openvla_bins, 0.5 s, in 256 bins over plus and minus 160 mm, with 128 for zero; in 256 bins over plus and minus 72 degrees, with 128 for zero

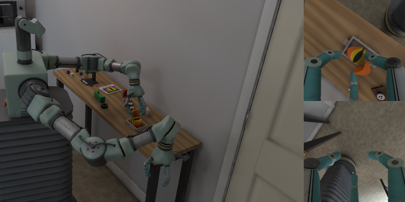R 32 305 1342, -13 87 48, -60 32 -74, 70, tips 0 -43 147, 38 22 147, -37 22 147. L -78 59 1798, 9 97 22, -98 13 -18, 57, tips 0 34 147, 36 -21 147, -29 -18 147. Base. Camera 971, 11 -88 -46

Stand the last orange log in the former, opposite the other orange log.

128 128 128 128 128 128 126 128 128 128 128 128 128 128 128 128 127 154 140 129 128 130 76 128 128 128 128 128 128 128 128 128 128 128 128
